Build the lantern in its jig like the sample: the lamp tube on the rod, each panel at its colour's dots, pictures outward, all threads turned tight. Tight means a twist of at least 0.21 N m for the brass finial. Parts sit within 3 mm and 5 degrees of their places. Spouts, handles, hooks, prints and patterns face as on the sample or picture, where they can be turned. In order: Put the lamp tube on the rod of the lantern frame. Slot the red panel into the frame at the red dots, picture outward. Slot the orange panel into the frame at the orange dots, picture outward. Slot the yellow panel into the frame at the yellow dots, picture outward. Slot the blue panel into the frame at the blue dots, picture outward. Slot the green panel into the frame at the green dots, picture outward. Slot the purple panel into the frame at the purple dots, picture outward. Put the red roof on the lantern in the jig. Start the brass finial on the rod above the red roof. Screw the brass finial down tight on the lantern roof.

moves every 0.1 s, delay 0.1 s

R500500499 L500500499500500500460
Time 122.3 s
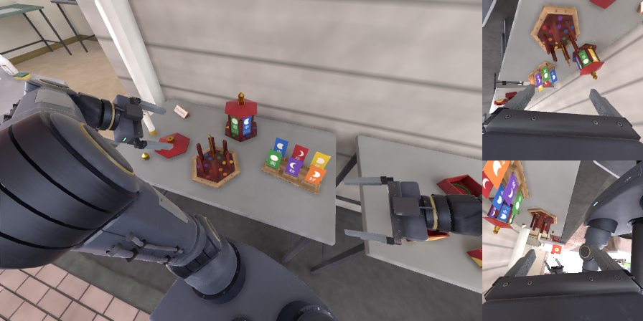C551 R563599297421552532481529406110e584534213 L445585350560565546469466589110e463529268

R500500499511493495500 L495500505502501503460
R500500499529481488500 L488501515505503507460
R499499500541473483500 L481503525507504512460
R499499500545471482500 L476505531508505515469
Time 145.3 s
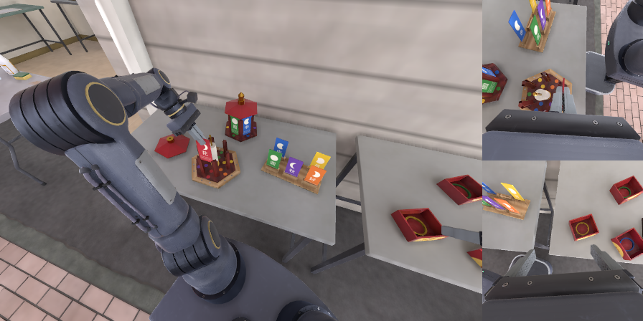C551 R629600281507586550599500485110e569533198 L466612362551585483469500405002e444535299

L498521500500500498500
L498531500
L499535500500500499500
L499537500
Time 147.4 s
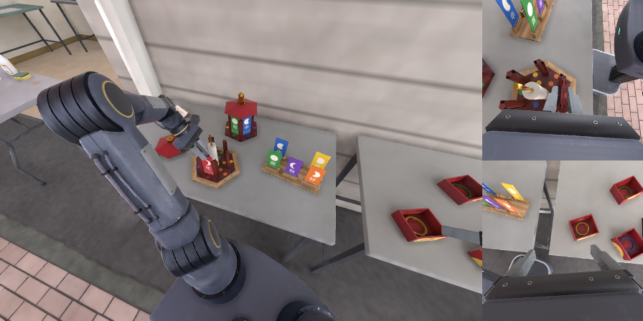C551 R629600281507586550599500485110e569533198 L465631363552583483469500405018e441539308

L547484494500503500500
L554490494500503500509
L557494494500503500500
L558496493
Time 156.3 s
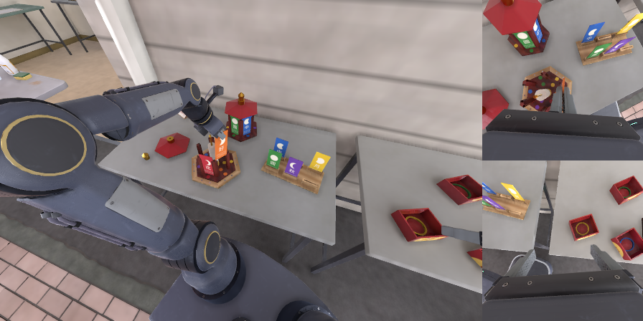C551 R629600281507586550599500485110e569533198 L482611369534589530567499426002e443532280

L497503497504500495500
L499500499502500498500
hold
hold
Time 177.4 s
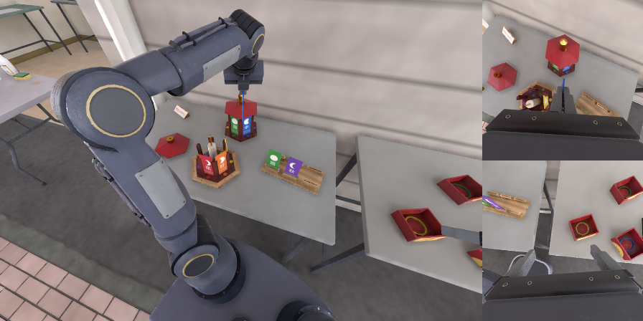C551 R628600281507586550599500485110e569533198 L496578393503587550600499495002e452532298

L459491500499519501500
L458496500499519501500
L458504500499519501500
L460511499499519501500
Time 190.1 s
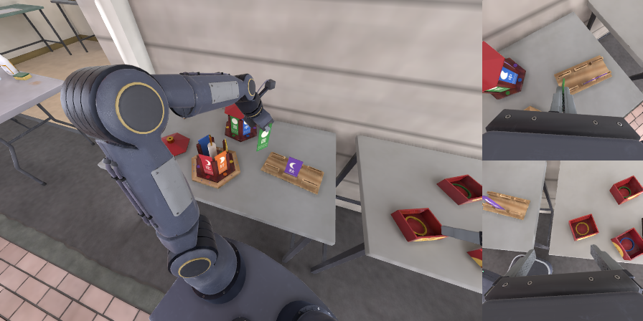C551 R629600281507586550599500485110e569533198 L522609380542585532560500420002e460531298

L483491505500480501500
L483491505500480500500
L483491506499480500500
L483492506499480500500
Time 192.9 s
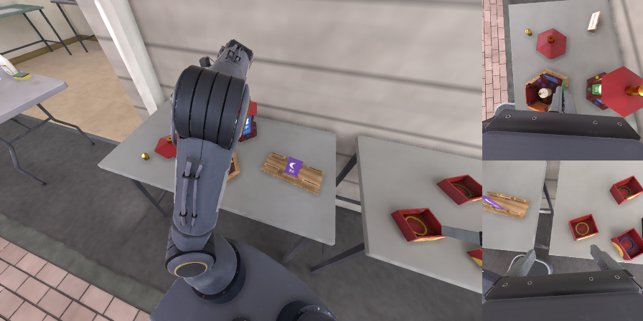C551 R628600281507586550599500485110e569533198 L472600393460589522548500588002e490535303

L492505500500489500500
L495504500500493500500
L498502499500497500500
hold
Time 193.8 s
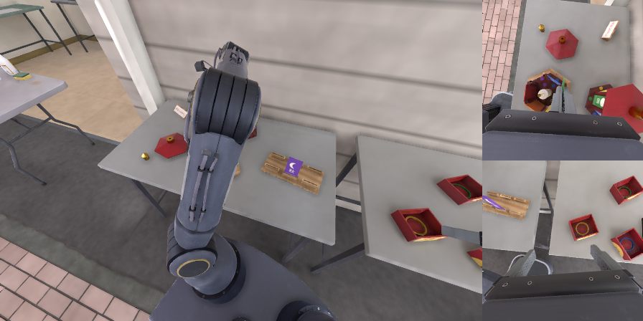C551 R628600281507586550599500485110e569533198 L469603393457589514531500595002e494537308

L499515500
L499511500
L499508499
L498506499
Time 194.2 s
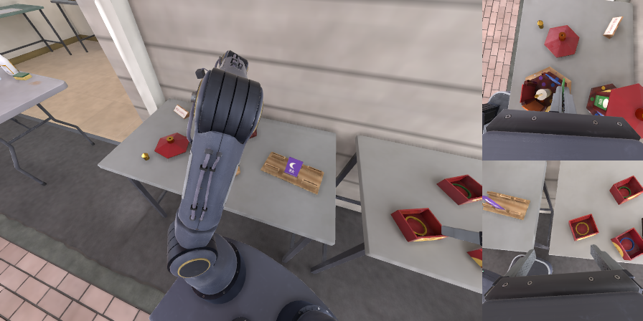C551 R628600281507586550599500485110e569533198 L468609394458589514531500595002e494538309

L497504500
L496503501
L498502500501500502500
L501502499502500505500
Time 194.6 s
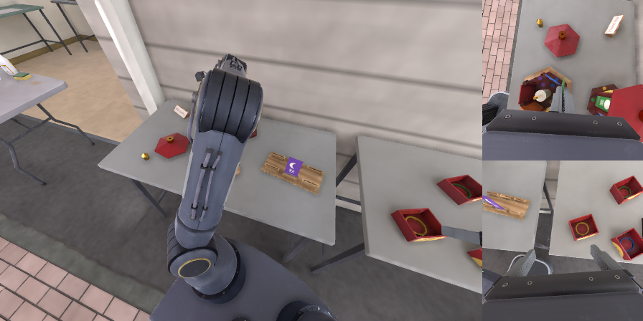C551 R628600281507586550599500485110e569533198 L468611394458590514531500595002e495538310

L504504497503500508500
L506505497503500508500
L504504498502500505500
L501501499501500502500
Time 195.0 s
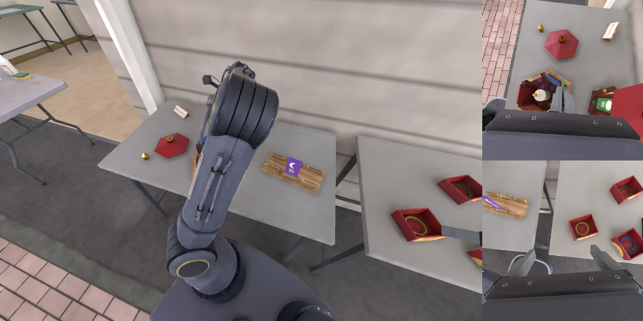C551 R628600281507586550599500485110e569533198 L470612393450585517531499595002e500540308

hold
hold
L500510499500500501500
L502522498500500502500
L502531498
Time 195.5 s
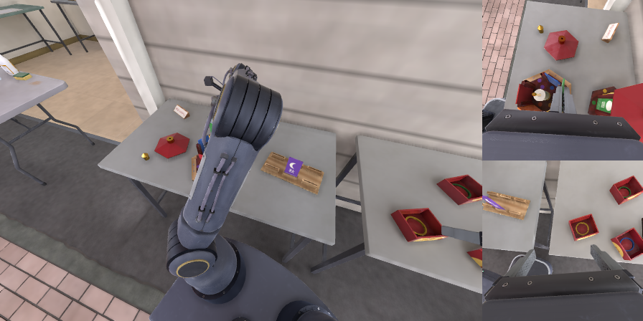C551 R628600281507586550599500485110e569533198 L470614393449584518531499595002e502541308

L501535499
L500537499
L499534499
L499526499
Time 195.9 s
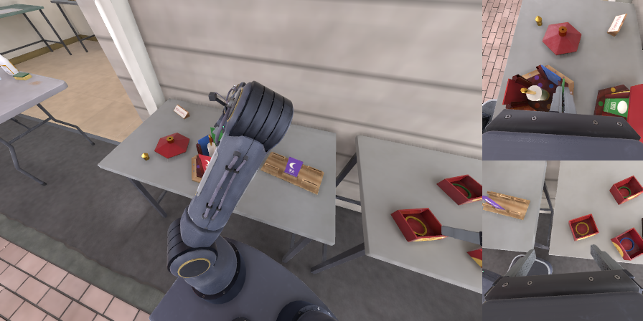C551 R628600281507586550599500485110e569533198 L471628393447583517531500595002e507545312

L499518499
L500509499
hold
hold
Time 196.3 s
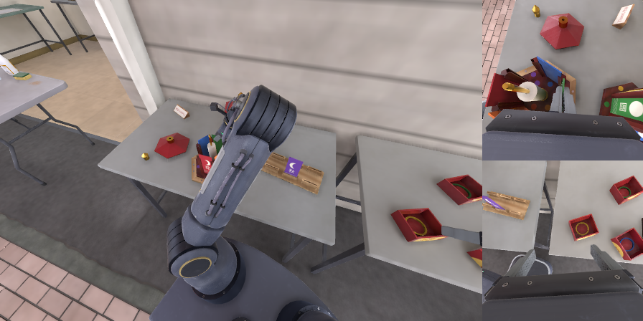C551 R628600281507586550599500485110e569533198 L471637393447583518531500595002e510548315

L499500500500500500516
hold
hold
hold
L499500499
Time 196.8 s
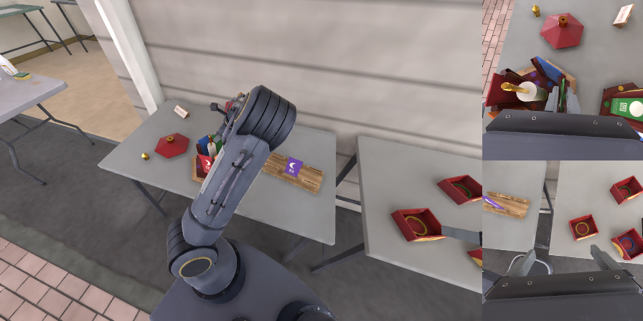C551 R628600281507586550599500485110e569533198 L471637393448583517531500595018e510548315

hold
hold
hold
L503485499
L508472497
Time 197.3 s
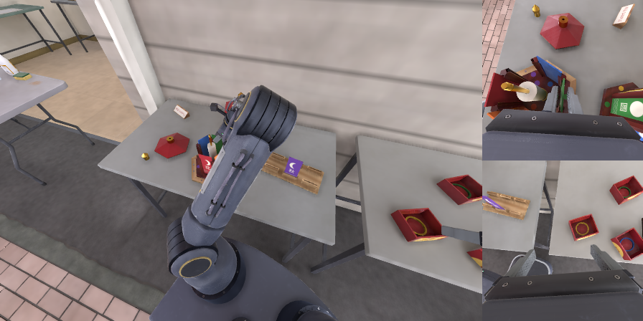C551 R628600281507586550599500485110e569533198 L471637392447583517531500595018e510548315

L520469491
L531476486500502500500
L542483483500503500500
L548489480500503500509
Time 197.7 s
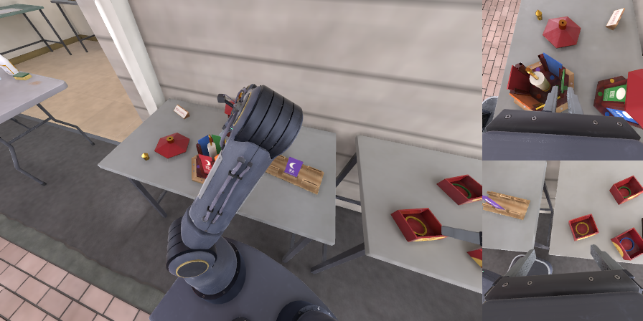C551 R628600281507586550599500485110e569533198 L483624388448583519534499594018e511544305

L552494479500503500500
L552495478500503500500
L552497479500503499500
L551498479499503499500
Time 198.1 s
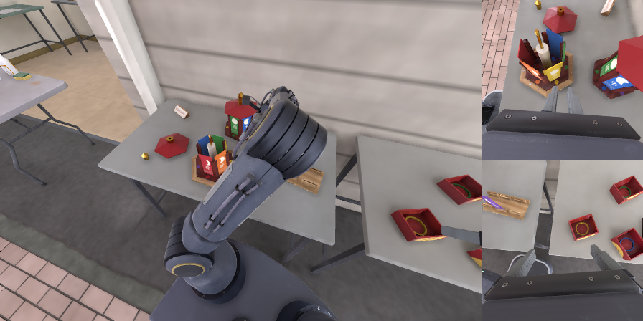C551 R628600281507586550599500485110e569533198 L503622380449583521537499593022e516545298

L552499479499503500500
L552500478500503500500
L552501478500503499500
L551501479500503499500
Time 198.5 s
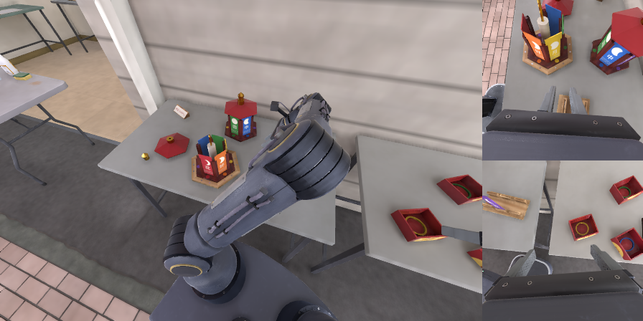C551 R628600281507586550599500485110e569533198 L528622371450584523542499591027e524549290

L552503479499504500500
L549504479499503500500
L545506481500503499500
L538506484500502499500
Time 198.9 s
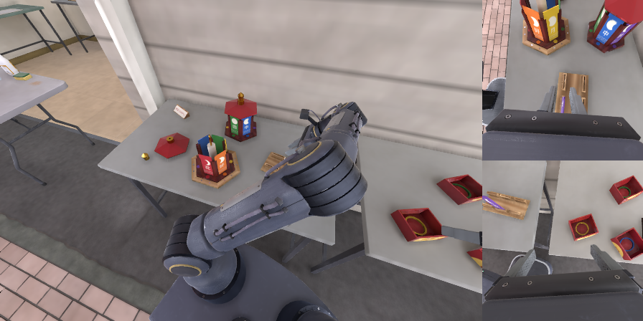C551 R628600281507586550599500485110e569533198 L549624363451584525546500589027e531556287

L528506488500502500500
L516505493
L507503497
hold
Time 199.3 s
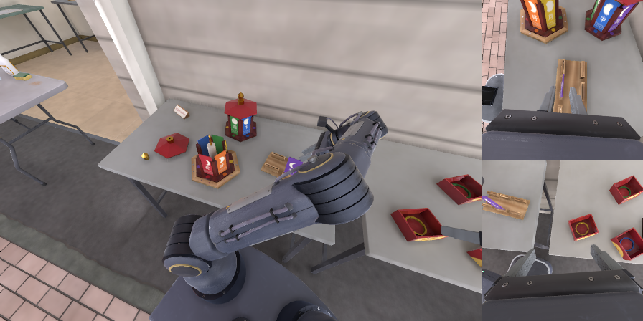C551 R628600281507586550599500485110e569533198 L558626359452584526548500588027e535560287

hold
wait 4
L498500500
L497500500
hold
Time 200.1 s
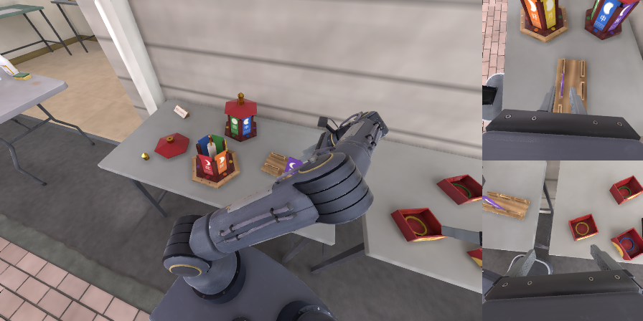C551 R628600281507586550599500485110e569533198 L558626359452584526548500588027e535560287

hold
L499499500
L498501500
L494510502500500499500
L491519504500500499489e504504499
L488524506
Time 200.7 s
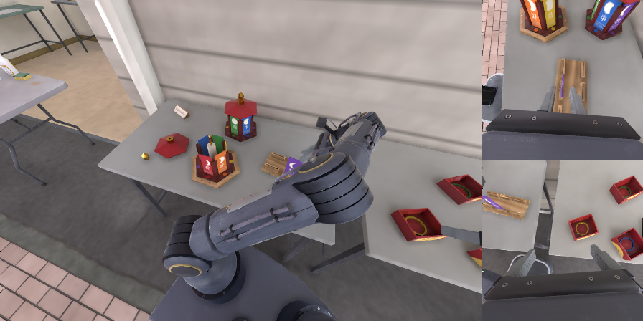C551 R628600281507586550599500485110e569533198 L556629360452584526547500588027e535560287

L488524507
L490518505
L493512503
L496505501
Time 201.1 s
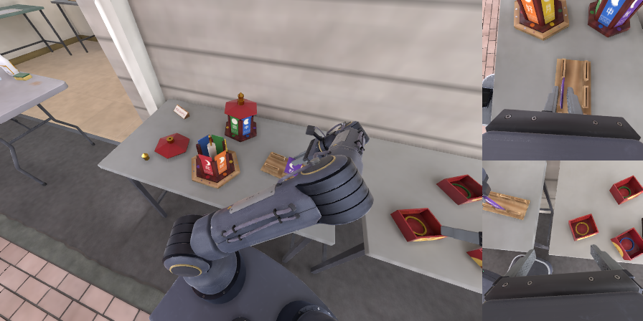C551 R628600281507586550599500485110e569533198 L552638362452584526547500588016e537562287

hold
hold
L499499500500500500484
hold
hold
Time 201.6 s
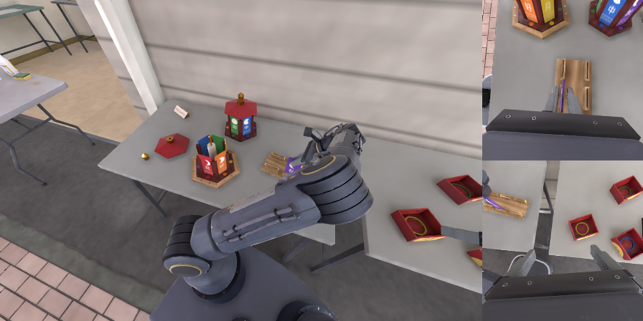C551 R628600281507586550599500485110e569533198 L552639362452584526547500588016e537562288

hold
hold
hold
L499485499
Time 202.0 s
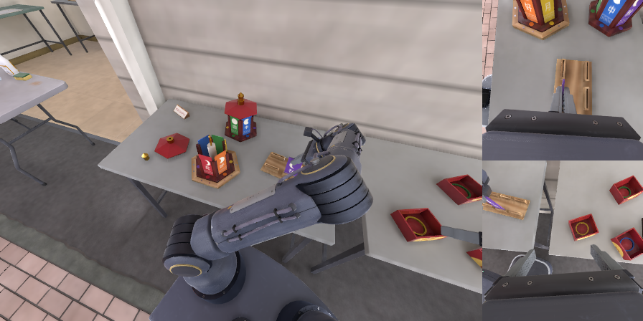C551 R628600281507586550599500485110e569533198 L552639363452584526547500588002e537562288

L498470500500501499500
L494457501500504499500
L487452502499507499500
L479449504499509499500
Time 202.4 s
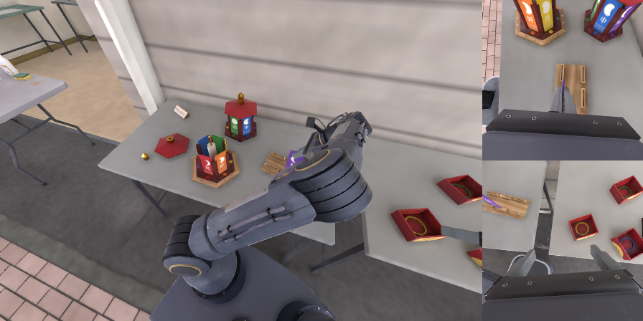C551 R628600281507586550599500485110e569533198 L550627363454584528551499586002e533558287

L471451505499510499500
L465454506499510499500
L462458507500510499500
L460461508500509500500
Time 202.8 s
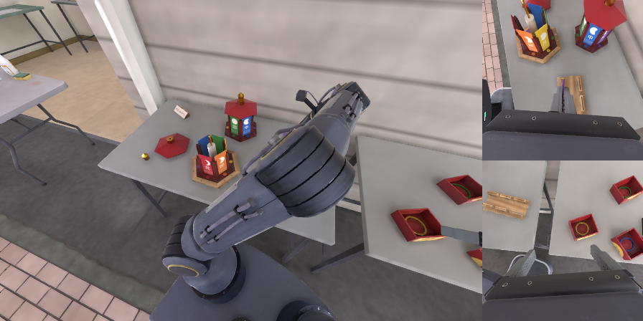C551 R628600281507586550599500485110e569533198 L538607365460586533563499578002e519544283

L458463507499509500500
L455464508499510500500
L453466508499510499500
L453469508499510499500
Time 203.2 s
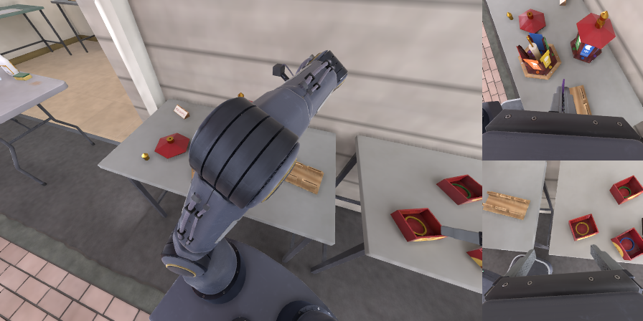C551 R628600281507586550599500485110e569533198 L521592368466586537573500568002e500534282

L451471508499510499500e449489500
L449475508499509500500
L448478508499509500500
L451483507499509500500
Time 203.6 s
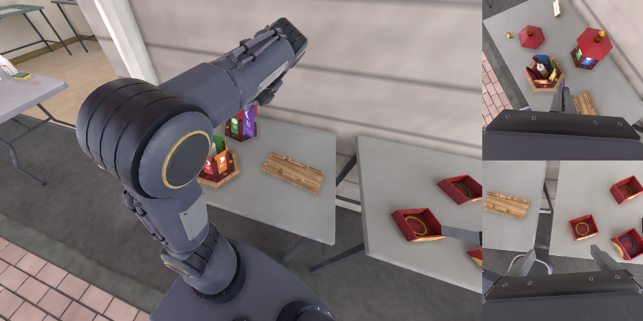C551 R628600281507586550599500485110e569533198 L498579372474588540583499555002e472528282

L455488507499508500500e450503505
L458493507499507500500e470502495
L459498506499507500500e492500484
L459500505500507500500
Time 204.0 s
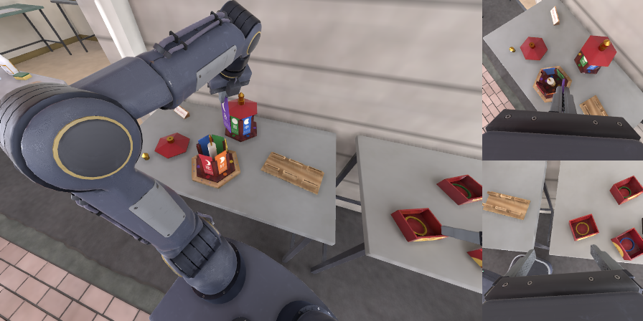C551 R629600281507586550599500485110e569533198 L483576375479588541589500546002e458529283

L456507506500507500500e508499482
L452517507499509500500e513498486
L454529507498510500500e516498493
L460537506499510500500e514499500
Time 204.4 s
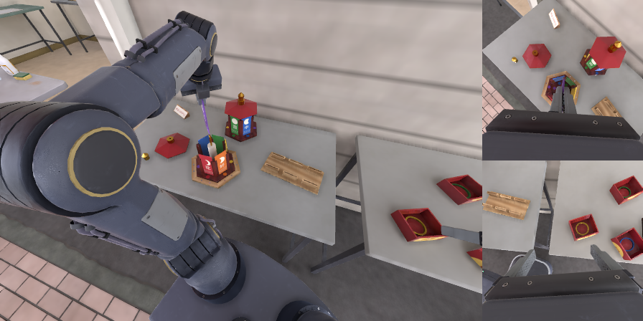C551 R628600281507586550599500485110e569533198 L464581378484589543594500535002e461529275

L470541504499509500500e510500506
L480539502499508500500e506500509
L488531501499506500500e504499509
L493523500499504500500e501500508
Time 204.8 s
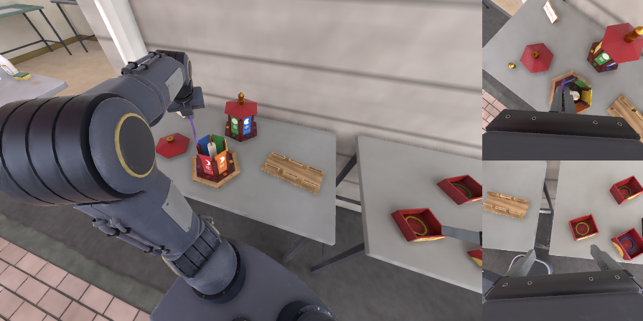C551 R629600281507586550599500485110e569533198 L453599379490590543597500522002e465528278

L497513500500502500500
hold
hold
hold
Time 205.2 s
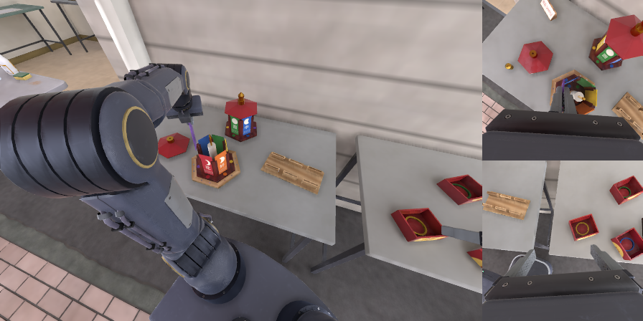C551 R628600281507586550599500485110e569533198 L452603379491590543598500521002e465528279

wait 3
L500500499
hold
L500499499
L500499499
hold
hold
L500505499
L500513499500500499500
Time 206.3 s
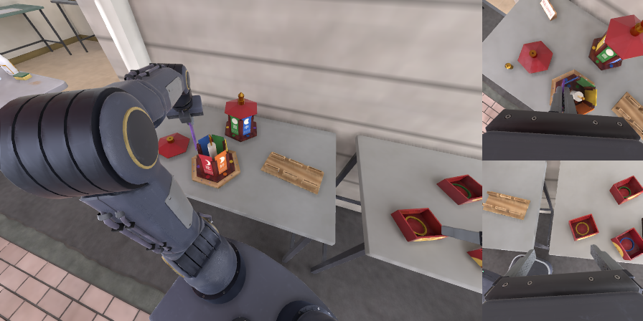C551 R628600281507586550599500485110e569533198 L452603379491590543598500521002e465528279

L499516500
L499513500
L500509500
L500507499
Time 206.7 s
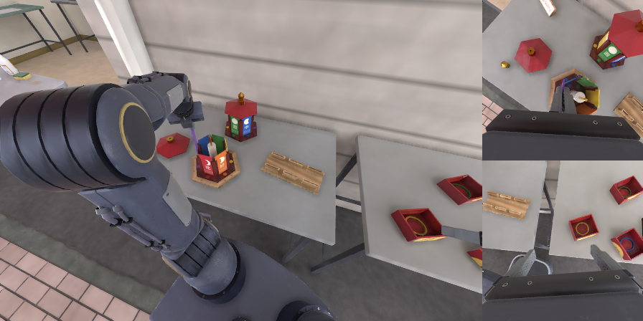C551 R629600281507586550599500485110e569533198 L452609379492590543598499521002e464528281

L499505501
L498503504
L499502503501500500500
L500502498504500500500
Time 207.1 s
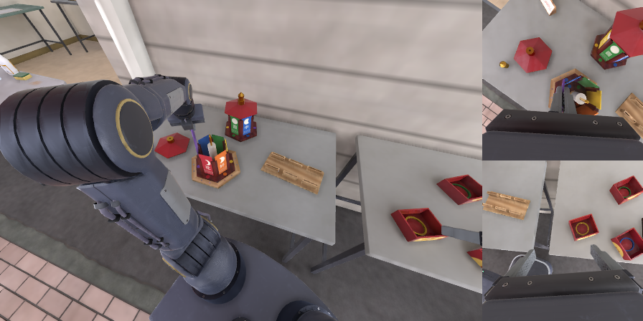C551 R629600281507586550599500485110e569533198 L452611380492590542598499521002e462529283

L501503494507501501500
L502505492508501502500
L501505494506500501500
hold
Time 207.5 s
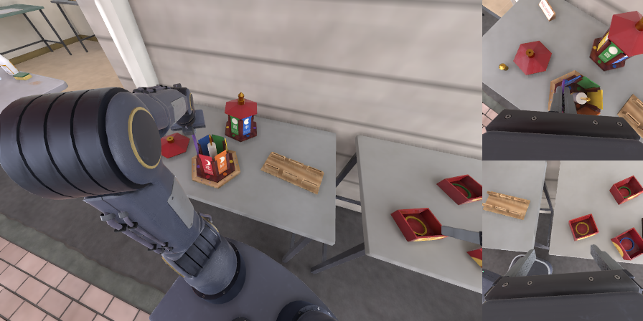C551 R628600281507586550599500485110e569533198 L453613378490585551598499520002e467528278

L500500499
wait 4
L500500499
hold
hold
L501510498501500500500
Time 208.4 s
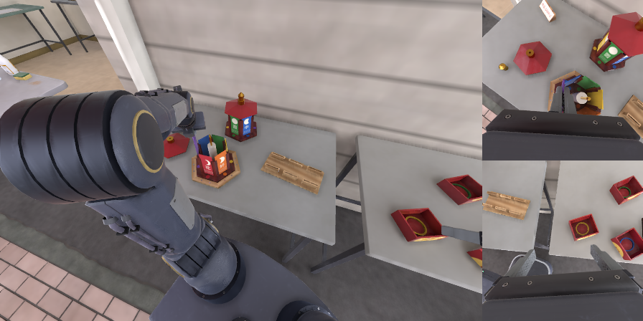C551 R629600281507586550599500485110e569533198 L453613378490585551598499520002e467528278

L501521496502500500500
L500531497
L500535499
L500538499
